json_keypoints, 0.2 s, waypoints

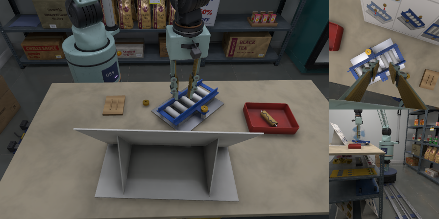R 716 -181 960, 1 0 -100, -75 -66 -1, 40. Base. Camera 997 -743 1495, -38 59 -71, 84 55 1
{"arm": {"points": [715.0, -180.3, 1080.1, 739.1, -160.7, 960.4, 693.7, -200.5, 959.9]}, "base": [0.0, 0.0, 0.000]}

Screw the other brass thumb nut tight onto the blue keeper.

{"arm": {"points": [661.2, -195.4, 1080.6, 669.4, -166.3, 960.6, 652.9, -224.3, 960.6]}, "base": [0.3, 0.1, -0.001]}
